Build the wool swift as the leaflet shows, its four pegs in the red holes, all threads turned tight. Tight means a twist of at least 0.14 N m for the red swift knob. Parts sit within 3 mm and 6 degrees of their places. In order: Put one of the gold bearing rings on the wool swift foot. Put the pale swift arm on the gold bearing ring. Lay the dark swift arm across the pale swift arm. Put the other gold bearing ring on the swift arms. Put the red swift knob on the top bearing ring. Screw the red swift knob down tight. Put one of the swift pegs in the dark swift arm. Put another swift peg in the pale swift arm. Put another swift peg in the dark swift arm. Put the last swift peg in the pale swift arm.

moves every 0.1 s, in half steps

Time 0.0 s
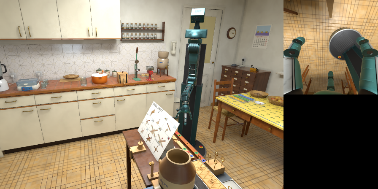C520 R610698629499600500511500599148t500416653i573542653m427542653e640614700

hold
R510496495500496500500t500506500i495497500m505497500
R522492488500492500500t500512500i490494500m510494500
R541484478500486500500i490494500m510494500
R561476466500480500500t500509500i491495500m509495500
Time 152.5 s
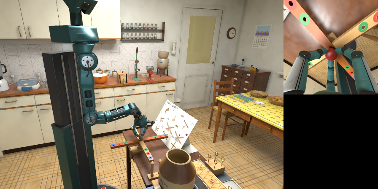C520 R502671518501600500424500435030t500478653i521512653m479512652e425617486

Rt500498500i501501500m499501500
Rt500498500i502501500m498501500
Rt500498499i502501499
R500494500i502501499
R500484500t500497500
R500476500i500500501m499501500
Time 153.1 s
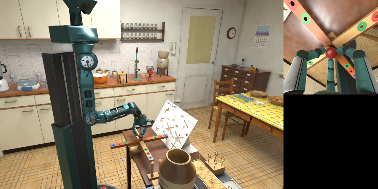C520 R501669518501600500424500435037t500474652i524514652m478513652e425618486

R501474499
R501474499
R501478499499500501500
R500486500
hold
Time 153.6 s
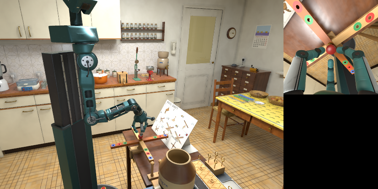C520 R502664518500600499424500435038t500473653i524514653m477514652e426618486

hold
hold
R518500489t500505500i495497500m504498500
R537500477
R538504467t500505500i495497500m504498500
R527510462t500505500i495497500m504497500
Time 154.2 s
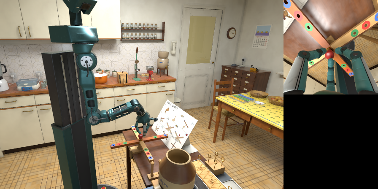C520 R507664514500600500424500435029t500478653i519511653m480512652e431618488

R505516464t500505500i495497500m504497500
R485520472t500505500i495497500m504497500
R469524483t500505500i495497500m505497500
R468522490t500505500i495497500m505497500
R480514495t500505500i495497500m505497500
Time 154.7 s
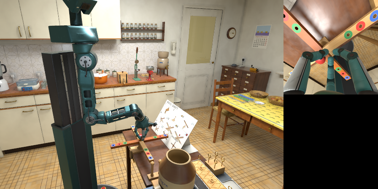C520 R504669508500600500424500435014t500485653i513507653m486508653e425618487

Rt500505500i496498499m505497500
Rt500502499i496498498m503498498
Rt500507497i490494495m509495495
R496500502t500501500i499500500m501499500
R480500507t500500501
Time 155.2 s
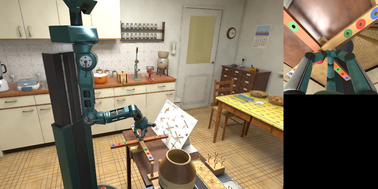C520 R503670508500600500424500435000t500491651i506504651m492504651e424617486

R465500514
R463500523
R469500528
R481500539500498500500
R491502549501494501500
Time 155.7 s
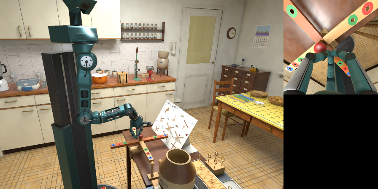C520 R494670514500600499425499434002t500493651i508505652m491505653e418617484

R505500554501490501500t500496501
R516500550500490500500t500495502
R529502543500492500500t500497501
R538500532501492499500t500500501
R550500510501490499500t500501500i503502502
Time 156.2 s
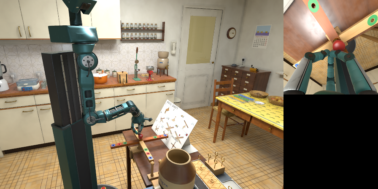C520 R498670526500600499430499429002t500488653i505503650m490505653e426618486

R552504488501490501500i505503503
R547504472500490500500t500501499i506504503
R537504463500492500500i507504503
R521500457500492500500
R508500450499490499500i501500500
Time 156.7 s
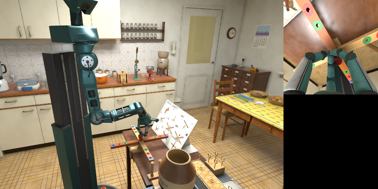C520 R509670520500600500436500423004t500490652i510506653m493504651e434617489

R482502451500490500500i499499499
R464504459499490501500
R453506471499492501500m494503503
R450506484499492501500m493504504
R452502502500490500500i499499500
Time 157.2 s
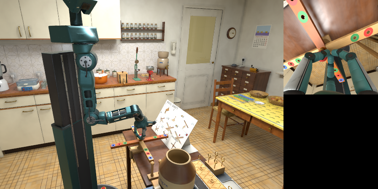C520 R502670511501600499442500418005t500489653i510506652m491505653e426618487

R449502521500490503500t500501500m499500500
R462500539501490501500m501499499
R482500549500490500500t500494503
R500502554500490500500t500493503
R512502549500492500500
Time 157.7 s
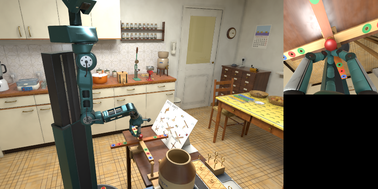C520 R495670520501600499450500414005t500490653i509505653m491505653e423617485

R524500539501492501500t500499500
R544498529501490499500t500501500
R550502508500490500500i505503503
R550504489500492500500
R547504475500492500500i507504504
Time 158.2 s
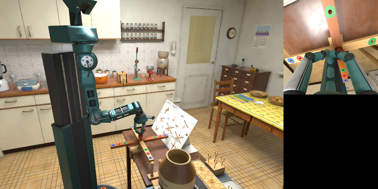C520 R504670525501600499457500410003t500489653i505503651m490506653e433617489

R540502468501490501500t500501499i507504503
R522498458500490500500i502501500
R502502445499490499500i499499499
R479504449500492500500
R465506458499492501500t500501500m495503504
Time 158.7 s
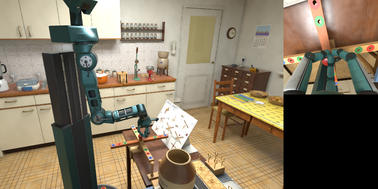C520 R508670515501600500464501407002t500489652i510506653m496502650e436617488

R456504471499490501500m494504504
R454502482499490501500m495503503
R449502502500490503500m499501500
R450500525500490503500m501500499
R462500541500490500500t500495503
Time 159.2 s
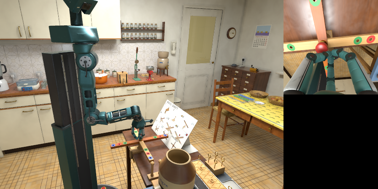C520 R497670512500600500472500404002t500495650i510506653m490506653e427618487

R480502549500490500500t500493503
R497502551500492500500t500494503
R509500546500492500500t500499500
R530498538501490499500
R545502525501490501500t500502499
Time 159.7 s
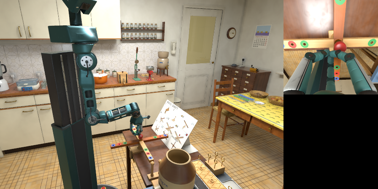C520 R496670524500600499480499402002t500489653i505503650m491505653e429618487

R551504509501492501500i505503503
R551504495500492500500i507504504
R546502479500492500500
R537498469501492499500i502501501
R519500452499490499500i499499500
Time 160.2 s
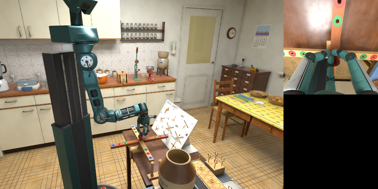C520 R508670523501600500487500401003t500490653i511506653m494503651e441617490

R496502448499490501500i498499499
R481504450499490501500m495503503
R470506459500492500500m494504504
R460504472500492500500m494503504
R451502482499490501500m499501501
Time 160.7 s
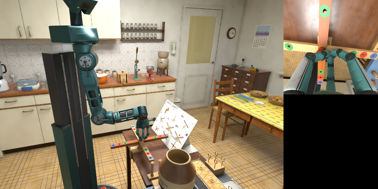C520 R505670511502600500495500400003t500492652i509505653m490506653e437617488

R444500505500490503500m501500499
R452500526500490503500t500495503
R464502540499490501500t500493503
R478502545500490500500t500493503
R495502547500492500500t500497501
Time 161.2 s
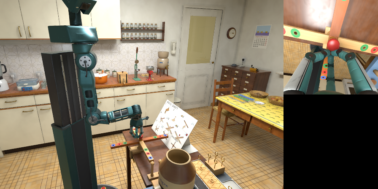C520 R494671517500600499504499400004t500489653i508505652m491505653e430618487

R512500549503492500500t500501500
R533500538500490500500t500502499
R546502523500490500500i506503503
R553502510500492500500i507504504
R551502498501492501500i507504504
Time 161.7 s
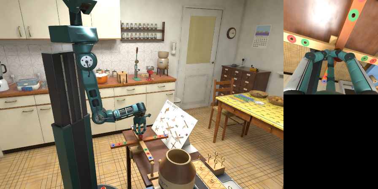C520 R501671525500600499512499401004t500489653i508505652m490506653e440617490

R543500482501492501500i503502502
R538500464500492497500i499500499
R518502451500490500500
R499504448500490500500i498499499m495503503
R484504450499490501500m493504504
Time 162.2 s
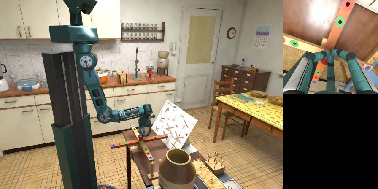C520 R509670517500600500520500402002t500489653i510506653m495503650e446616490

R477504457499492501500
R482500475m498501501
R481504488497498503500m501500500
R488502495t500499501
Rm501499499
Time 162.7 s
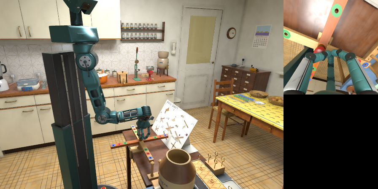C520 R506670511501600500523500403003t500493651i509505653m490506653e444616489

R496500499t500494502i502501500m499501500
R501490496t500486502i507504500m494504500
R505480491t500480501i511507500m489507500
R501472496t500477500i515509500m485508500
R496472504t500476500
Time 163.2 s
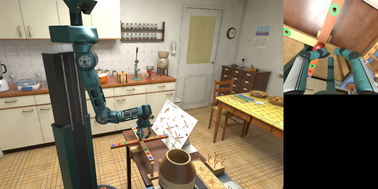C520 R506667510500600500524500403028t500475652i518511653m482511653e445616488

R488482519t500489500i507504500m493504500
R484492529t500501501
R482500532t500507501
R483506531t500506500
R487518520
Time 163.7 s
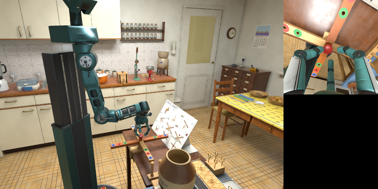C520 R502665517500600499524499403043t500469653i525515653m475514653e442617489

R492528512
R496532504
R500528500
R501516499
hold
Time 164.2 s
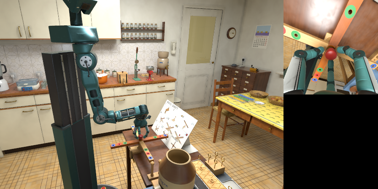C520 R501672518500600499524500403042t500470652i525515653m475514653e441617489

R500500500
hold
Rt500503500i497498500m503498500
Rt500505500i495497500m505497500
hold
Rt500505500i495497500m505497500
Rt500505500i495497500m505497500
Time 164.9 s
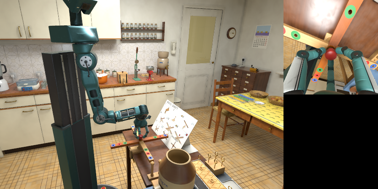C520 R502672518500600500524500403032t500475652i521512653m479512653e441617489

Rt500505500i499500499m501499499
Rt500503499i494496497m506496497
Rt500512494i482490490m518490490
Rt500520489i472484483m527484483
Rt500522488i469482480m530483480
Ri470483481m529483481
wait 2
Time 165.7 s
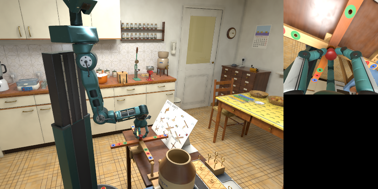C520 R501672518500600500524500403027t500479652i519511652m482511652e441617489

R500498500500510500500
R500498500501524499500
R500498500501536499500
R500498500500544500500
R500498500500548500500
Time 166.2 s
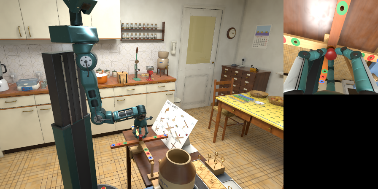C520 R501672518500600500500500400027t500479652i519511652m482511652e437617489

R500498500500546500500
R500498500501540499500
R500498500501532499500
hold
R499500501500508500500
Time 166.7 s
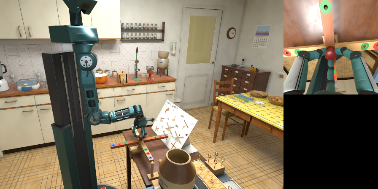C520 R502672518500600500471500404026t500478652i518511652m481511652e432618488

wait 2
Rt500517492i478488487m523487487
Rt500506498i492496497m508495497
Rt500499500i501500500m499500500
Rt500499500
Rt500498500i501501500m499501500
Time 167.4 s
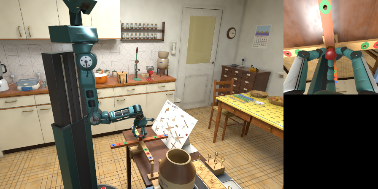C520 R502672518500600500470500405031t500477652i521512653m480512653e432618488

Rt500498500i501501500m499501500
Rt500497499i502501499m498501499
Rt500499499
hold
Rt500500501i501501500m498501500
Rt500499501
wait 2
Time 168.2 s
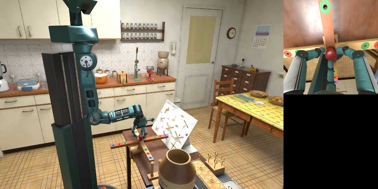C520 R502672518500600500470500405037t500474652i523513652m477514652e431618488

R500482500t500501500i499499500m501499500
R499464499499500499500t500505498i494497498m506496498
R500456494493494493500t500501500i499499500m501499500
R502456486487486488500t500505499i494497498m506496498
R505462464482482484500t500498501i502501501m498501501
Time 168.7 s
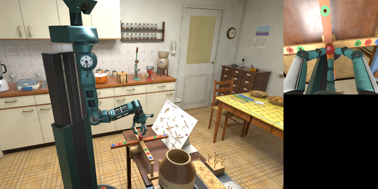C520 R502663517505600495474497404030t500476652i520512651m480512651e431618488

R509470443478480483500t500498501
R513484420478480483500
R517496404478480483500i502501501
R517504399478480483500
R518506400478478480500
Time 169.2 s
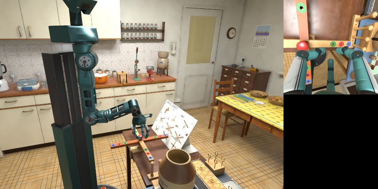C520 R506660495524595479490481402034t500475652i522513652m478513652e426618487

R515508400476478478500
R517508402475478480500
R517508402475478480500
R517508402476480481500
R514508410478482483500
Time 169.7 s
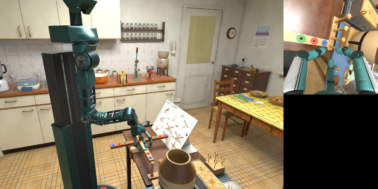C520 R511661469546583469505463407034t500475652i522513652m478513652e423617489

R513506423481484485500
R510504444487488488500
R507502463491492492500
R503502481
hold
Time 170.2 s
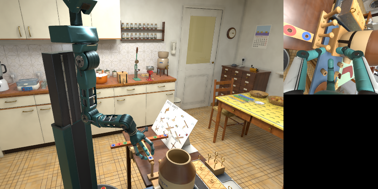C520 R514662455557575466510453412034t500475652i522513652m478513652e424617490

hold
R500500500
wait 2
R504512498499500499500
R510524495
R515532492
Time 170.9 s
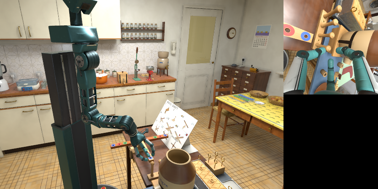C520 R515665455557574465509452413034t500475652i522513652m478513652e424617489

R517536491
R517534491
R514528491
R510520492
R507514495
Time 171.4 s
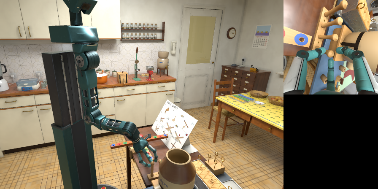C520 R518673452557574465509452413034t500475652i522513652m478513652e428618487

hold
hold
hold
R503500500t500505500i496498500m504498500
hold
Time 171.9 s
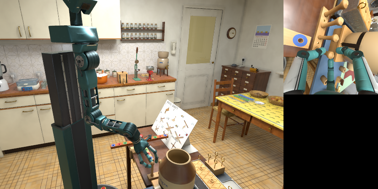C520 R519674452557574465509452413031t500477653i521512652m479512652e429618487

R503500500t500505500i496498500
Rt500505500i496498500m504498500
Rt500505500i496498500m504498500
Rt500505500i496498500
Rt500500499i496498500m499500500
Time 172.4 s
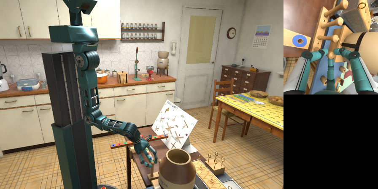C520 R519674452557574465509452413020t500483653i516509653m483510653e429618487

Ri496497500
Rt500505498i496498498m506497498
Rt500512496i489494494m514492494
Rt500514494i486492491m517490491
Rm516491492
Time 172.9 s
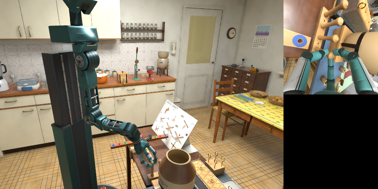C520 R519674452557574465509452413017t500484652i513508652m483510653e429618487

R500496500t500512494
R500486500t500512495
R501472501
R506462508499494501500
R514458518500490500500
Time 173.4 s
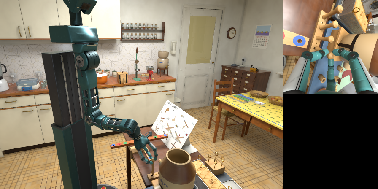C520 R520667453558574466512451413017t500484652i513507652m483510653e429618487

R530462538500486500500t500512494i488493493
R544468559500484500500
R547474576500478500500
R544476586500476500500
R538476592501476499500t500513494i487493493m517491491
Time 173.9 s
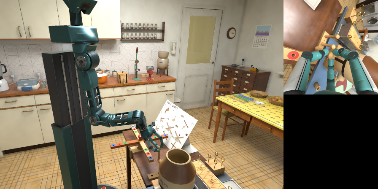C520 R531659472563574477527451417017t500484652i513507652m483510653e435617486

R531476593501478499500t500515492i485492491m519490489
R523476594501478499500t500516492i483491490m521489488
R517476597500480500500t500512494i488494493m516492491
R513476599500482500500t500514493i486493492m518491490
R512476597501482499500t500515492i484492491m520490489
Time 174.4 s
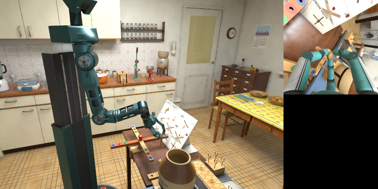C520 R536653498566574488541451423017t500484652i513507652m483510652e440617487

R509478597503480500500t500517491i482490489m522489487
R507476599501480501500t500515493i485492492m519490490
R506476597500480500500t500512494i488494494m516492492
R506480595501480499500t500514493i487493492m518491490
R504492582501482501500t500512494i488494494m517492492
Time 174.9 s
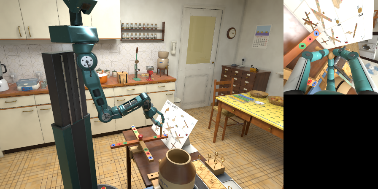C520 R538648524568574500553451431017t500484652i513507652m483510652e447615492

R504502566501482501500i488494494m517492492
R503512538500486500500i488494494m517493491
R501518514501490499500i488494494m517493491
R500512503i488494494m517493491
Ri488494494m517493491
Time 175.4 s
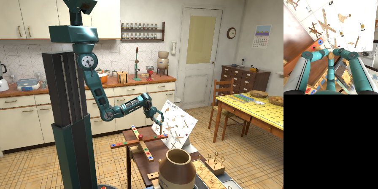C520 R539650531567574506559451436017t500484652i513508652m483510653e450615495

R499500499500498500500t500513494i488494494m517493491
Ri488494494m517493491
Ri488495494m517493491
Ri488495494m517493491
Ri488495494m517493491
Ri488495494m517493491
R500500500i489495494m517493491
R500502503499500501500i489495494m517493491
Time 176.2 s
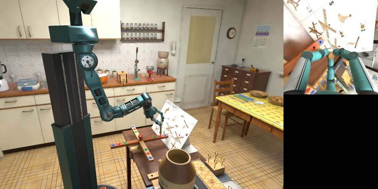C520 R538650531567574507560451437017t500484652i513508652m483510653e450615494

R499506504497500503500i489495494m517493491
R497510503497500503500i489495494m517494491
R499512501i489495494m517494491
R500514500i489495494m517494491
R500518500i489495495m518494492
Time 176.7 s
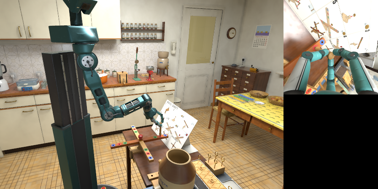C520 R538654532566575506561451437017t500484652i513508652m483510652e450615495

R500518500i489495495m518494492
R500516500i489495495m518494492
R500512500i489495494m518494491
R500508500i489495494m518494491
Ri489495494m518494491
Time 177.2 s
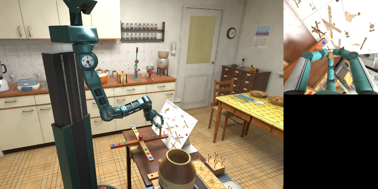C520 R538657532566575506561451437017t500484652i513508652m483510653e449615495

R499502501i489495495m518494491
Ri489495495m518494491
R499500501i489496495m518494491
Ri489495494m518494491
Ri489495494m518494491
Ri489495494m518494491
Ri489496495m518494491
Rt500510495i491497496m514496493
Rt500503499i497499499m505499498
Rt500499500i501500500m499500500
Rt500499500i501501500
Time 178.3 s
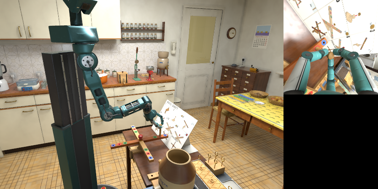C520 R538657532566575506561451437020t500483653i514508652m482510653e449615495

Rt500498500i502501500m499501500
Rt500498500i502501500m498501500
Rt500494500i505503500m495503500
Rt500493500i506504500
Rt500495500m497502500
Rm500500499
hold
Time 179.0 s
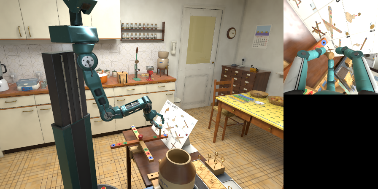C520 R538657532566575506561451437034t500475653i521512652m478513652e449615495

Rm501500500
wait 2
R490486499t500499500i501501500
R481472497
R477466487500504500500
R477472471500506500500
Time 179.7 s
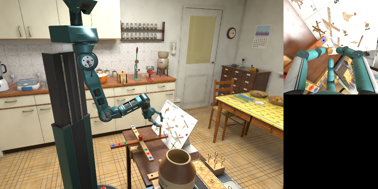C520 R534652530566575505560451436035t500474653i522513652m478513653e447615494

R480488444500508500500
R486504420500508500500
R487514401500508500500
R487518396500510500500
R485518395500512500500
